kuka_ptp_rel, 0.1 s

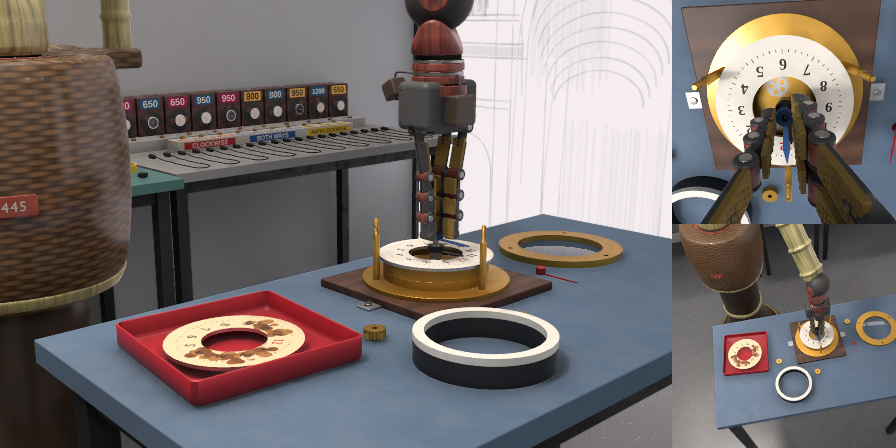R joints -49 40 32 73 0 34 34, 456 486 87, 0 0 -100, -26 97 0, 14. Torso joints 404. Camera 1341 -67 334, -88 41 -23, 43 91 -1

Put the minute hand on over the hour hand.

PTP_REL {A1 0.02, A2 -0.04, A3 0.05, A4 0.06, A5 -0.01, A6 -0.07, A7 -0.01}
GRIP(0.5)
